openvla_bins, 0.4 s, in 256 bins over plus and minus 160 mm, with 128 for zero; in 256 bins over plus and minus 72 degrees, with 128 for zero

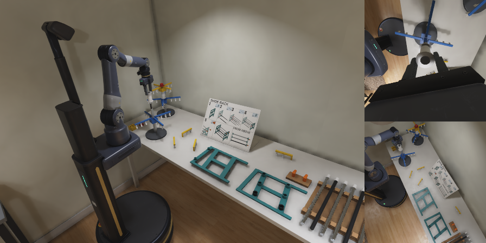R -253 -220 1663, 10 87 48, 45 -46 76, 44. Base. Camera 960, -10 -87 -48

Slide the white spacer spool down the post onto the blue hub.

131 160 146 129 127 128 80 128 128 128
